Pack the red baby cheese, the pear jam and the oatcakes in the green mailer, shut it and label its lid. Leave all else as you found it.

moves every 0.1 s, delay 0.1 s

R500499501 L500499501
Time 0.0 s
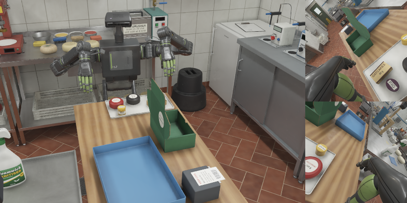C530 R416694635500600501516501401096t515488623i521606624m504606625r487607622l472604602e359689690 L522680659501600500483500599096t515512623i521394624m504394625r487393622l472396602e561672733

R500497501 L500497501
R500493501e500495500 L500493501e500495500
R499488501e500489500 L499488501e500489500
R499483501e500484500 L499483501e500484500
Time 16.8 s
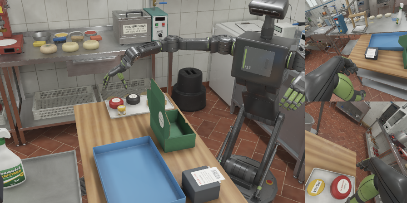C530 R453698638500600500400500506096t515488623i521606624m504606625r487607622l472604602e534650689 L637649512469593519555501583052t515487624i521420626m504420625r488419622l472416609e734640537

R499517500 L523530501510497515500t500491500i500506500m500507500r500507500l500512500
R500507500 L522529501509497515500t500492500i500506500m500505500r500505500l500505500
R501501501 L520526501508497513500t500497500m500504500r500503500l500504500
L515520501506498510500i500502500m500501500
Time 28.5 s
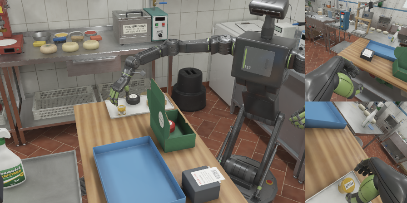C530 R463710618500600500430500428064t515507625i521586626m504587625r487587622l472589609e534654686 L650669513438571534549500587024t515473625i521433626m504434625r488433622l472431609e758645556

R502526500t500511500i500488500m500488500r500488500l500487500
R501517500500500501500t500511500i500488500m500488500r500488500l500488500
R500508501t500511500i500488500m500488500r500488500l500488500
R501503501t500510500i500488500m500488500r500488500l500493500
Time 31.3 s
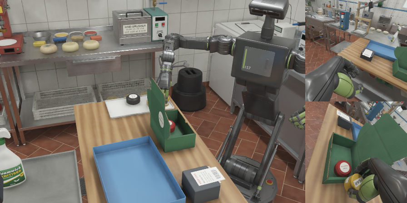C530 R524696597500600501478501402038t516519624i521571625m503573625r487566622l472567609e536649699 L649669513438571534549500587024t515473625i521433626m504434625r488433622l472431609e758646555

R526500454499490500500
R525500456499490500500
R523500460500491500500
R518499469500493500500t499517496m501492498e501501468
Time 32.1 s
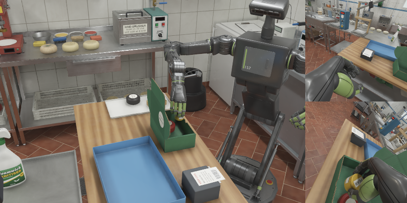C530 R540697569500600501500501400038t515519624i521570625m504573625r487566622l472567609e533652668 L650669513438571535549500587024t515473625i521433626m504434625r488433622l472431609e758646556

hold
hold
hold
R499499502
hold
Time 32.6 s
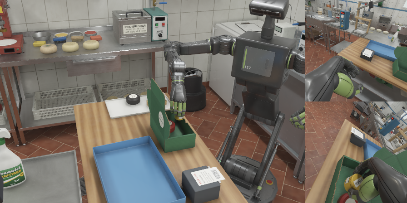C530 R540697569500600500499500400038t515519624i521570625m504573625r487566622l472567609e533652668 L650669513438571535549500587024t515473625i521433626m504434625r488433622l472431609e758646556

hold
R500499502
hold
hold
R503510500
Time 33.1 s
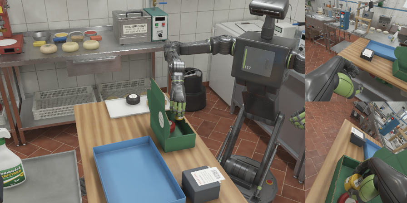C530 R540697569500600500499500400038t515519624i521570625m504573625r487566622l472567609e533652669 L650669513438571535549500587024t515473625i521433626m504434625r488433622l472431609e758646556

R505522499
R504533500
R501537501
R500536501
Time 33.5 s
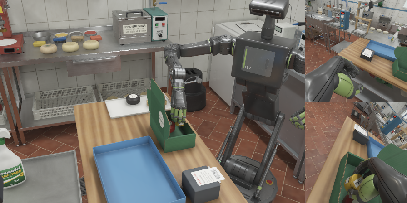C530 R541708569500600500499500400038t515519624i521570625m504573625r487566622l472567609e534656668 L650669513438571535549500587024t515473625i521433626m504434625r488433622l472431609e758646556

R500531501
R500523501
R500515501t501513498i499494499m500494499
R500507501t500505500i500498500m500498500r500499500
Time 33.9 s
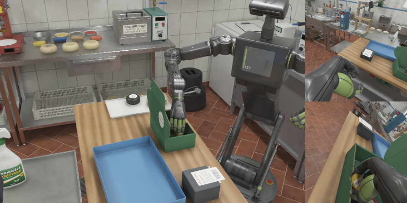C530 R541721569500600500499500400038t515519624i521570625m504573625r487566622l472567609e535662668 L650669513438571535549500587024t515473625i521433626m504434625r488433622l472431609e758646556

R500502501t500499500i500501500m500501500r500501500l500501500
Rt500497500i500503500m500504500r500504500l500504500
Rt500496500i500505500m500505500r500506500l500506500
Rt500494500i500509500m500506500r500514500l500514500
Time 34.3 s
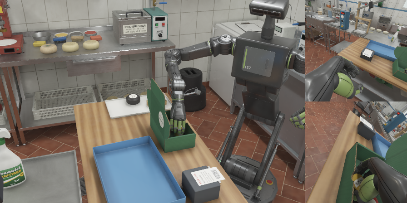C530 R541722569500600500499500400043t515516624i521573625m504576625r487568622l472570609e535663668 L650669513438571535549500587024t515473625i521433626m504434625r488433622l472431609e758646556

Rt500497500i500507500m500504500
Rt500499500
hold
R501498502
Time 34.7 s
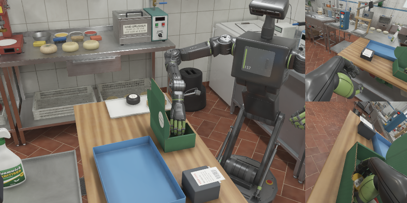C530 R541722569500600500499500400053t515513624i521580625m504581626r487580622l472582609e535663668 L650669513438571535549500587024t515473625i521433626m504434625r488433622l472431609e758646556

hold
hold
hold
R500487501e498491500
R499474501
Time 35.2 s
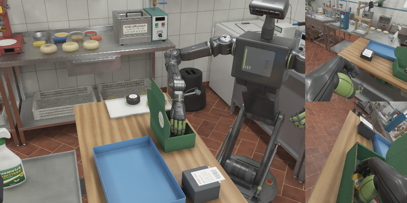C530 R541722569500600500499500400053t515513624i521580625m504581626r487580622l472582609e535663668 L650669513438571535549500587024t515473625i521433626m504434625r488433622l472431609e758646556

R496462501
R492457503500499500500t500495500i500505500m500505500r501506500l501506500
R487462516500497500500i500506500l501504500
R484474531500496500500t500495500
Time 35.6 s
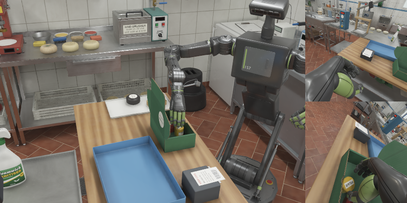C530 R539708569500600500500500400055t515512624i521582625m504582626r487582622l472584609e534657669 L650669513438571535549500587024t515473625i521433626m504434625r488433622l472431609e758646556

R483488543500494500500m500502500l500502500
R483499549500493500500l500502500
R483505550500493500500
R484506550501493500500
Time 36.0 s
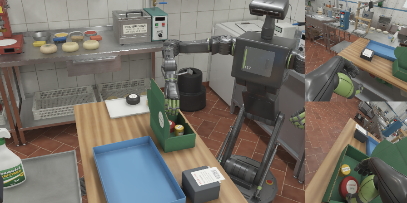C530 R532701586500600500508500400064t515507624i521586625m504586626r488586622l472589609e534654685 L650669513438571535549500587024t515473625i521433626m504434625r488433622l472431609e758646556

R484505549501493500500
R484505549500493500500
R484505550500493500500
R484504550501493500500
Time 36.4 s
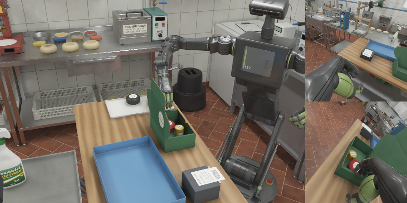C530 R525704608500600500519500402064t515507624i521586625m504586626r488586622l473588609e538652703 L650669513438571535549500587024t515473625i521433626m504434625r488433622l472431609e758646556

R484504549501492500500
R484505549500492500500
R485505547500493500500
R487504544501494500500
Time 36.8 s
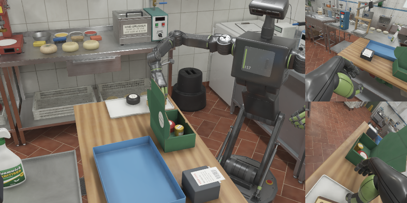C530 R518706629500600500530500405064t515507624i521586625m504586626r488586622l473588609e544648716 L650669513438571535549500587024t515473625i521433626m504434625r488433622l472431609e758646555

R490503534501495500500
R493501522500497500500
R497500511
R500500503
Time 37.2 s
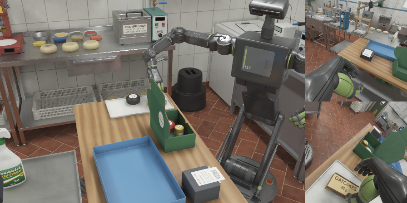C530 R513707644500600500536500407064t515507624i521586625m504586626r488586622l473588609e548646722 L650669513438571535549500587024t515473625i521433626m504434625r488433622l472431609e758646555

hold
hold
hold
hold
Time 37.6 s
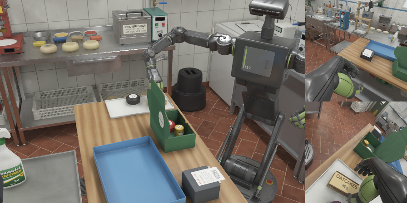C530 R513708645500600500537500407064t515507624i521586625m504586626r488586622l473588609e548645722 L650669513438571535549500587024t515473625i521433626m504434625r488433622l472431609e758646555

R501499499
hold
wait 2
R502510501500499500500
R504521501500498500500
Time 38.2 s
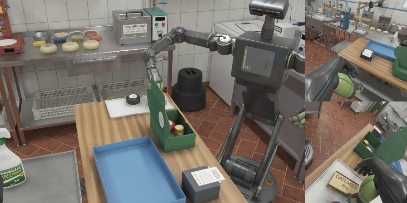C530 R513708645500600500537500407064t515507624i521586625m504586626r488586622l473588609e548646722 L650669513438571535549500587024t515473625i521433626m504434625r488433622l472431609e758646555

R503529501
R502531501t500506500i500494500m500494500r500494500l500495500
R501526501t500512500i500488500m500488500r500488500l500489500
R501517500t500512500i500488500m500488500r500488500l500489500
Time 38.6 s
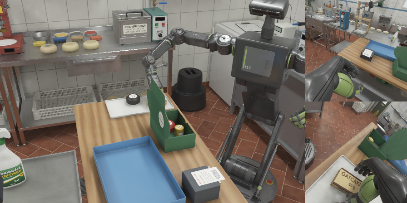C530 R514720645500600500538500408062t515508624i521585625m504585626r488585622l473587609e546647720 L650669513438571535549500587024t515473625i521433626m504434625r488433622l472431609e758646555

R501509500t500499500i500488500m500487500r500488500l500490500
R501505501t500502500i499500500m500500499r500499500l500496500
Rt501509499i499500499r500499499
Rt501516498i500499499m501502499r500500499
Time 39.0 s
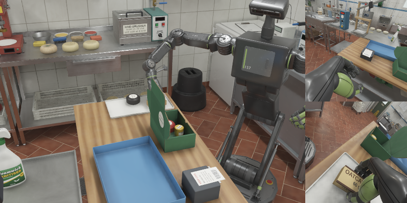C530 R514725645500600500538500408049t515510625i521574626m503574626r488573622l473574610e546649718 L650669513438571535549500587024t515473625i521433626m504434625r488433622l472431609e758646555

Rr500499500
Rt500513499i500494500m500497500r499500500
R501497500r500499500
R501488500
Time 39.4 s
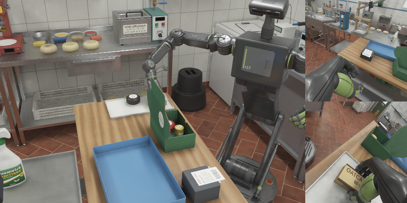C530 R514725645500600500538500408048t516515624i521577625m504577625r488576622l473575609e546649718 L650669513438571535549500587024t515473625i521433626m504434625r488433622l472431609e758646555

R500476500
R501463499i500493499
R503455495
R507458483500501500500
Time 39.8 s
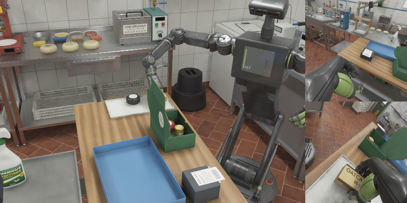C530 R514716645500600500538500408047t516515625i521577626m504577625r488576622l473575609e547647720 L649669513438571535549500587024t515473625i521433626m504434625r488433622l472431609e758646555

R511466469500503500500
R514476458500505500500
R515484453500505500500t499512498i500494499e485507477
R516489452500505500500e484505472
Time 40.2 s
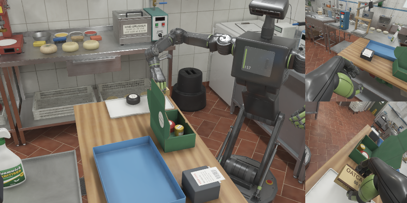C530 R518701632500600500534500406047t516515625i521577626m504577625r488576622l473575609e545648717 L650669513438571535549500587024t515473625i521433626m504434625r488433622l472431609e758646555

R515491452500505500500
R514493452499505500500 L501499501
R514495451499505500500
R513497451499505500500
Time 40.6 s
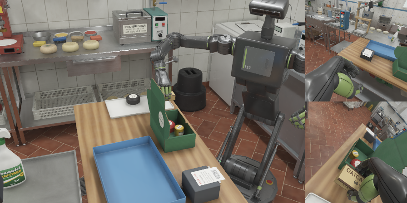C530 R524698611500600500527501404047t515515624i521577625m504577625r488576622l473575609e538650703 L650669513438571535549500587024t515473625i521433626m504434625r488433622l472431609e758645555

R511499450499505500500
R510501450500505500500
R510502451500505500500e495500454
R510501451499505500500t498512498e498499455
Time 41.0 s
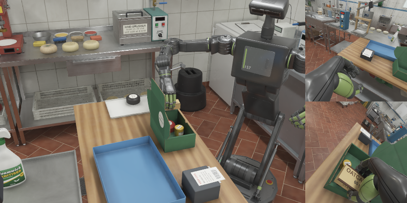C530 R529698588500600501520501402047t515515624i521577625m504577625r488576622l473575609e534654685 L650669513438571535549500587024t515473625i521433626m504434625r488433622l472431609e758645555

R510501452499505501500
R509502454499505501500
R508502458499504500500
R506501468500503500500
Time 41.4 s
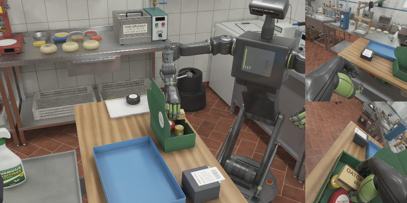C530 R533699566500600500512500401047t515515624i521577625m504577625r488576622l473575609e534654664 L650669513438571535549500587024t515473625i521433626m504434625r488433622l472431609e758646556

R505500479500502500500
R502499491
R500499499499501501500
hold
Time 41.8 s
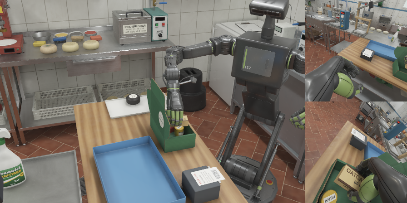C530 R535700555501600501509501400047t515515624i521577625m504577625r488576622l473575609e536654654 L650669513438571535549500587024t515473625i521433626m504434625r488433622l472431609e758645556

hold
R500499502
hold
R498505500
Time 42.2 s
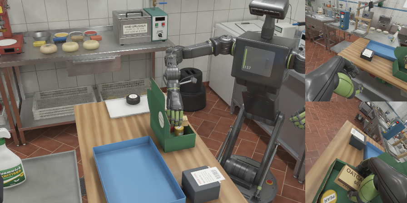C530 R534700556500600500508500400047t515515624i521577625m504577625r488576622l473575609e536654654 L650669513438571535549500587024t515473625i521433626m504434625r488433622l472431609e758645556

R494516498
R494527497
R497535499
R500537501
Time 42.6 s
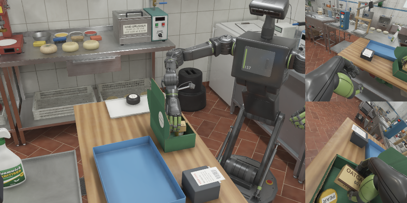C530 R533709554500600500509500400047t515515624i521577625m504577625r488576622l473575609e537658653 L650669513438571535549500587024t515473625i521433626m504434625r488433622l472431609e758645556

R500534502e504515498
R500528501e504511497
R500520501e503508496
R500511501t500506500i500497500m500498500r500499500e502505497
